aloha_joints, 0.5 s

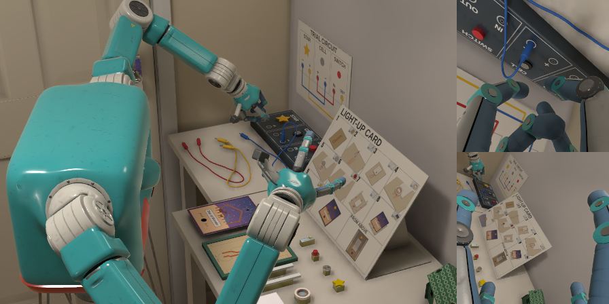R joints 36 46 8 118 106 -66 78, 438 -194 432, 32 94 -11, 94 -33 -12, 126, tips 0 -73 123, 72 0 123, 0 72 123, -72 0 123. L joints 11 108 -43 106 50 -27 63, 421 644 130, 59 28 -75, -75 -15 -65, 0, tips 0 25 123, 15 0 123, 0 17 79, -15 0 123. Torso joints 458. Base. Camera 290 -1390 1159, 1 87 -50, 100 -2 -2
[0.193, 1.877, -0.748, 1.842, 0.872, -0.477, 1.093, 0.00, 0.000, 0.025, 0.123, 0.015, 0.000, 0.123, 0.000, 0.017, 0.079, -0.015, 0.000, 0.123, 0.634, 0.809, 0.134, 2.059, 1.844, -1.145, 1.357, 1.00, 0.000, -0.073, 0.123, 0.072, 0.000, 0.123, 0.000, 0.072, 0.123, -0.072, 0.000, 0.123, 0.458, 0.000, 0.000, 0.000]

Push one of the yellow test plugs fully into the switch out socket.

[0.218, 1.950, -0.823, 1.720, 1.767, -0.504, 0.043, 0.00, 0.000, 0.025, 0.123, 0.015, 0.000, 0.123, 0.000, 0.017, 0.080, -0.015, 0.000, 0.123, 0.634, 0.809, 0.133, 2.058, 1.844, -1.145, 1.357, 1.00, 0.000, -0.073, 0.123, 0.072, 0.000, 0.123, 0.000, 0.072, 0.123, -0.072, 0.000, 0.123, 0.457, 0.000, 0.000, 0.000]
